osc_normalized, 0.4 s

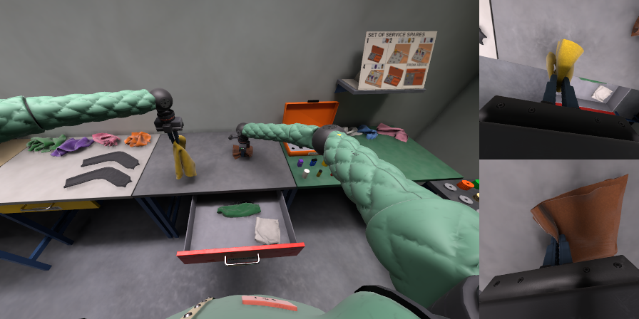R 966 -100 819, 2 0 -100, 99 -13 2, 4. L 800 255 1091, 0 0 -100, -2 -100 0, 11. Base. Head -5 44. Camera 150 -4 1580, 71 -6 -70, -9 -100 0

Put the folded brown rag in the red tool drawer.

[0.000, -0.003, 0.173, 0.002, 0.015, 0.000, 0.90, -0.004, -0.001, 0.003, 0.000, 0.000, 0.000, 0.88, 0.000, 0.000, 0.000, 0.000, 0.000]
